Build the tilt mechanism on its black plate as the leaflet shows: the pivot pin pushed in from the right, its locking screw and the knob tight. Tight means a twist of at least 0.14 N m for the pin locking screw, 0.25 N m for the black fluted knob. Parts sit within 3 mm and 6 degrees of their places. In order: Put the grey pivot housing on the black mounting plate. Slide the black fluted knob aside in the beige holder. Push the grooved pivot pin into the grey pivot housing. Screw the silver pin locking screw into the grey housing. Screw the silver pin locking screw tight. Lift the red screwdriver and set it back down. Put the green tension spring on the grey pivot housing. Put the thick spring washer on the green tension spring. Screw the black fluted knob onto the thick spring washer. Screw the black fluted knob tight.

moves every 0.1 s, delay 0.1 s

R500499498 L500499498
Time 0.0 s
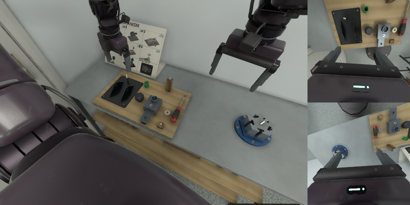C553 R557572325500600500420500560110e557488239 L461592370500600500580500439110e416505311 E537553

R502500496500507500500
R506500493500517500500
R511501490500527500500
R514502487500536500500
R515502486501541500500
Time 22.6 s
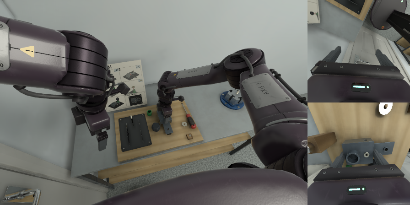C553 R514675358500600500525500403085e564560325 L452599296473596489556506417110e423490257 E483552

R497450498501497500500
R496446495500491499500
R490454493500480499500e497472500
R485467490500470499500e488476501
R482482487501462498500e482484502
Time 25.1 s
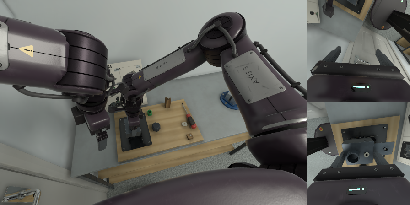C553 R472658330488599496477501597085e539542325 L452598296474596490556507417110e424490257 E483552

Re498503500
hold
R500497499501499500500
hold
hold
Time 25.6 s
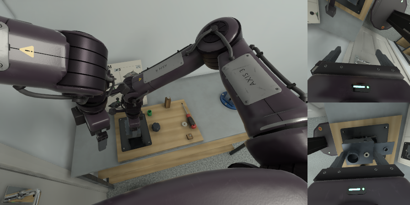C553 R471659330488599497476500597085e538543325 L452599296474596490556507417110e424490257 E483552

hold
hold
R501498499
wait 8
R501501499
R502504498
R502506498
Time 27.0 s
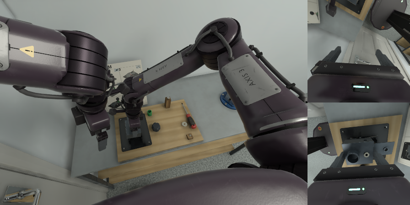C553 R472661330488599497476500597085e538544325 L452599296474596490556507417110e424490257 E483552

R501505499
R500502499
R500499499
hold
hold
R502499499
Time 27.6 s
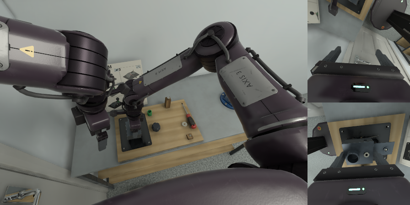C553 R472663330488599497476500597085e538545325 L452599296474596490556507417110e424490257 E483552

R503501499
R502503499e502507501
R502504500e502510501
R501503500501500497500e496509500
R501501499502500494500e488507498
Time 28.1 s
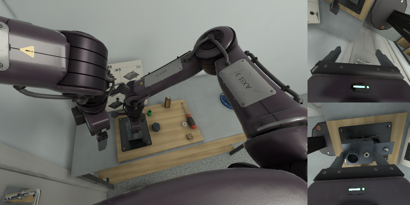C553 R473665330490599497475500597085e538548325 L452599296473596490556506417110e424490257 E483552

R500500498502501492500
R499500499502501493500
R499503498501500496500
R499505498
R500509499501500500500
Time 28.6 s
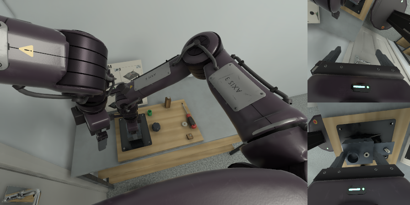C553 R472667330500600499476501597085e531551324 L452598296474596490556507417110e424490257 E483552

R499512499
R499513499
R500511499
R500508499
R500505498
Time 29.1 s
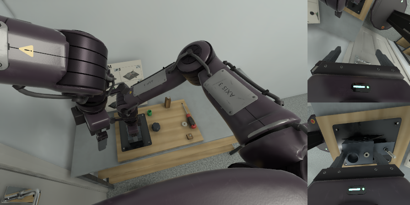C553 R472675330500600500476500597085e528556323 L452598296474596490556506417110e424490257 E483552

hold
hold
R499498500
hold
hold
R500499499500500501519
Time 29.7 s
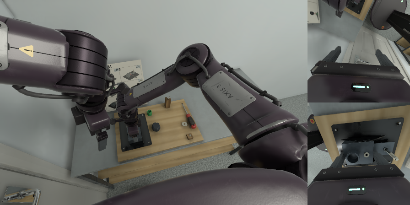C553 R472676330500600500476500597085e528557323 L452598296473596490556507417110e424490257 E483552

hold
hold
hold
R500499498500500500500
hold
R501497499
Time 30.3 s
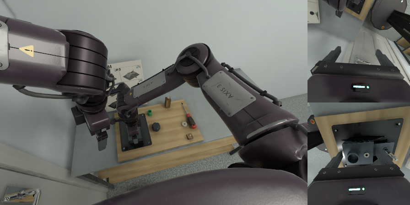C553 R471676330500600500476500597104e528557323 L452598296474596490556507417110e424490257 E483552

R501484499
R502469500500501500464
R505460501500505500500
R510458501500511500500
R517469504500522500500
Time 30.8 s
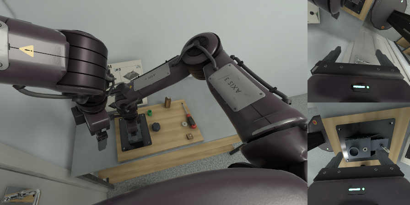C553 R473662330500600500481500598093e534546325 L452598296474596490556506417110e424490257 E483552

R524482507500532500500
R530493509500538500500
R532498510500540500500
R532500509499541500500
R531500509500541500500e528506500
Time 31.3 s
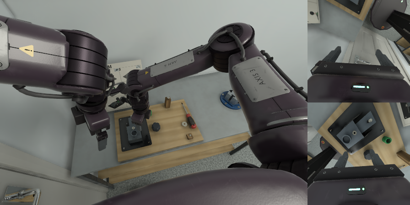C553 R487655335499600500545500589068e552547327 L452598296474596490556506417110e423490257 E483552

R529505508500539500500
R527511508500536499500
R521521506500528499500
R514528503500518500500
R507527501500509500500
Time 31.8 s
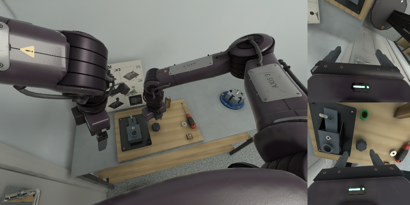C553 R501662340500600500589500545068e562555326 L452599296473596490556507417110e423490257 E483552

R502520500500503500500
R500511499
R499504499501500500500
hold
hold
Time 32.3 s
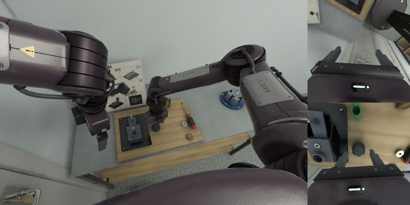C553 R502670340500600500592500540068e561559326 L452599296473596490556507417110e423490257 E483552

hold
R500509499500501500500
R500518498
R500519498500501500500
R500515499500501500500
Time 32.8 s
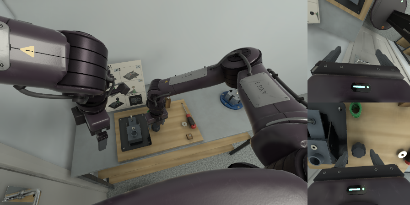C553 R502676340500600500592500539068e560562326 L452599296473596490556507417110e423490257 E483552

R501509499500501500500
hold
hold
R500499499500500500460
R499499499500500500460
R499499499500500500460
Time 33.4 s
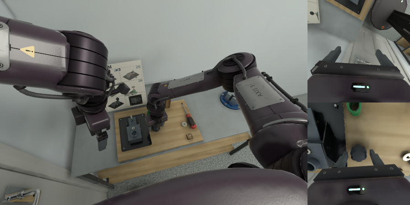C553 R502679340500600500593500538068e559564325 L452599296473596490556507417110e423490257 E483552

R500499499
R500499499500500500460
R500499499500500500460
R500499499501500500490
R500499499501500500490
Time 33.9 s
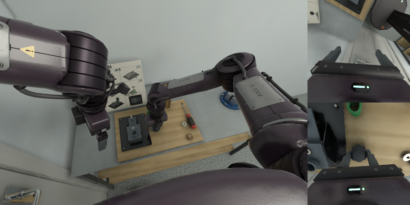C553 R502679340500600500593500538048e559564325 L452599296473596490556507417110e423490257 E483552

R500499499500500500490
hold
hold
hold
hold
R501493492
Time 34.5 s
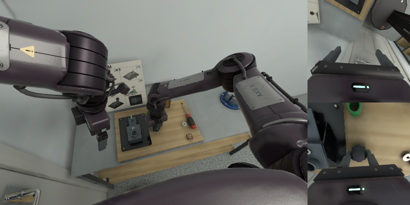C553 R502679340500600500593500538048e559564325 L452599296473596490556507417110e423490257 E483552

R503489485e505491501
R505492481e507493500
R505498478
R504501483
R502504490
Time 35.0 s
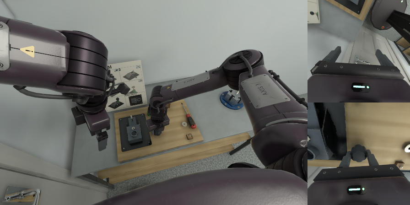C553 R504677331500600500593500538048e563562325 L452599296473596490556507417110e423490257 E483552

R500506496
R500506498
R500503499
hold
hold
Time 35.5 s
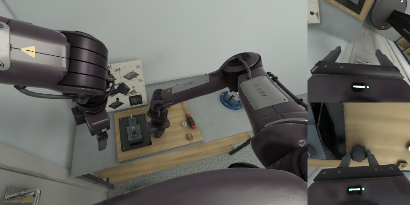C553 R504679330500600500593500538048e563564325 L452599296473596490556507417110e423490257 E483552

R500500498
hold
hold
R500500499500500500520
hold
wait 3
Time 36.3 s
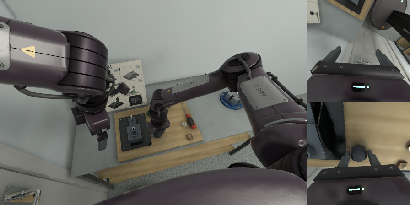C553 R504679330500600500593500538068e563564325 L452599296473596490556507417110e423490257 E483552

R500499499
R500490499
R500474499
R501461501501500500500
R503453506502500501500
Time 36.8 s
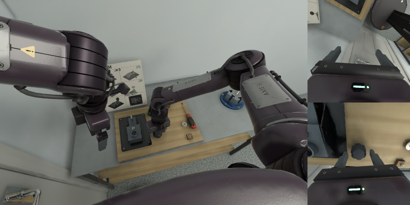C553 R504672330500600500593500538068e566558325 L452599296473596490556506417110e423490257 E483552

R508455519505500502470
R516465537508500503500e525477493
R519477547512500505500e527485491
R518488547516501506500e528493489
R516494541519502507500
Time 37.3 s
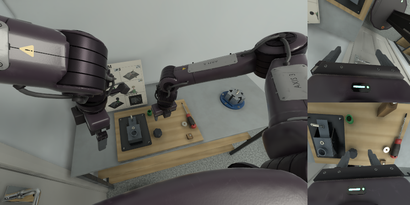C553 R511653348493598516593501537042e580548321 L452598296473596490556507417110e423490257 E483552

R512496534522503508500
R509496529524504508500
R507496526524504509500
R507496524524504509500e523518483
R507495523525504508500e522523484
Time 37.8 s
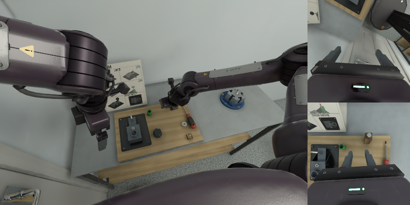C553 R517651366481582555595501532038e595553313 L452598296473596490556507417110e423490257 E483552

R508497521524504507500e515527486
R509500520523504506500e506525492
R509503516519504505500e497524498
R506508508512502503500e495523499
R503509502e497516499
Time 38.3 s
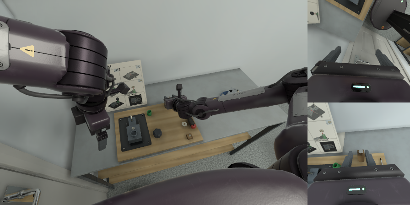C553 R521652377479553582597500525038e598566309 L452599296473596490556507417110e423490257 E483552

R501506499e498511499
R500502499501500500500e499507499
R500501499
hold
hold
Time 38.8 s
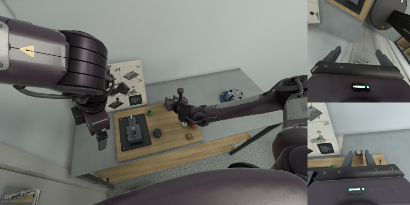C553 R522654378479550584597500525038e598569308 L452598296473596490556507417110e423490257 E483552

hold
hold
R499499498
R498499497
hold
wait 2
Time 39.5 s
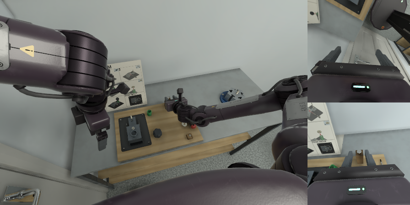C553 R522654377479550584597500525038e598569308 L452598296473596490556507417110e423490257 E483552

R498505506
R496511512
R495513513
R495511512501500501500
R497506506
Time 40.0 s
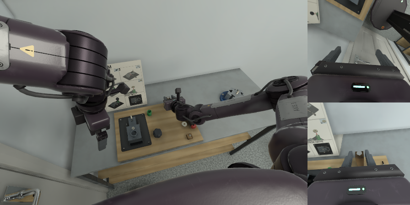C553 R520660383478550584597500525038e593572310 L452599296473596490556507417110e423490257 E483552

R500501500
hold
R500498499500500500462
hold
R499499499
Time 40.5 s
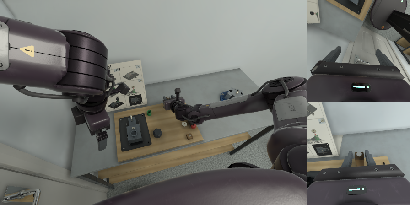C553 R520660384478550584597501525038e593573311 L452598296473596490556507417110e423490257 E483552

hold
hold
hold
hold
hold
hold
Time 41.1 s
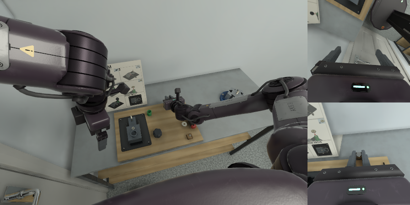C553 R520660384479550584597500524017e593573311 L452598296473596490556507417110e423490257 E483552

hold
R499488498
R499478498
R499473498500500500500
R499472499
R499472499
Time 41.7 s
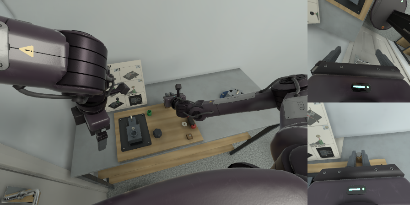C553 R520650384479550584597500524017e597568308 L452598296473596490556507417110e423490257 E483552

R499473499
R499473499
R499473499500500500500
R499476497497501499500
R498481494493503499500
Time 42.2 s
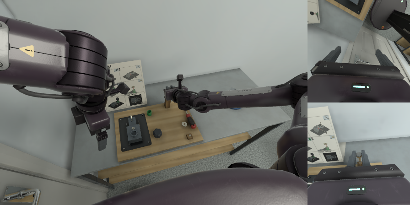C553 R520636383479552583597500524017e603563305 L452598296473596490556507417110e423490257 E483552

R497491490488505498500e495493506
R496500488484506497500
R496505485481507496500
R496508483478508496500
R496509481476509497500
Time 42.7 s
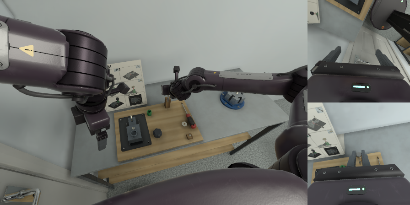C553 R518636377491575565599501513017e596562311 L452598296473596490556507417110e423490257 E483552

R495509480475510497500
R495508479476510498500
R494508478476511499500e470494517
R493510477475512501500e470485516
R492512477475515502500e471484514
